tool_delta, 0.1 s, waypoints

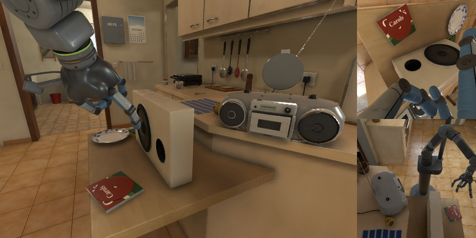R -163 117 403, 2 81 59, 42 -54 73, 2, tips 0 28 101, 100 0 141, 0 46 146, -74 0 146. Camera 399, 0 31 95, 100 0 0

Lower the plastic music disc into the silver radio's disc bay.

R541457560507504479499t500500500i504500497m500500500r499500500
